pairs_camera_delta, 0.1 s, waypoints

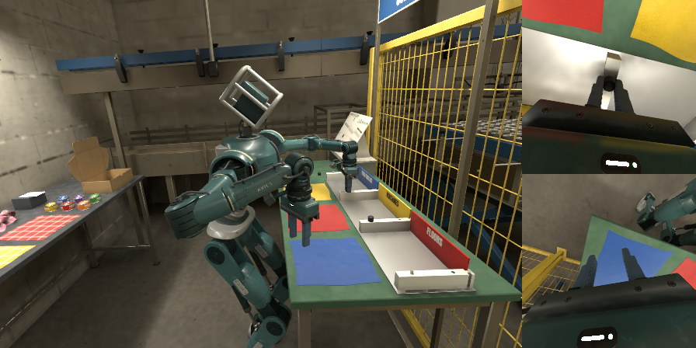R 108 178 749, 6 95 31, -52 -24 82, 46. L 431 74 1320, 7 95 30, 2 -31 95, 20. Base. Camera 559, -7 -95 -30

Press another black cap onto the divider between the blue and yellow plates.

R: position x=-1 y=+0 z=+0 | L: position x=-1 y=-1 z=+0 rotation rx=+0.2 ry=+0.2 rz=-0.1 grip=+14 | base forward=+0 left=+1 turn_left=+0.0
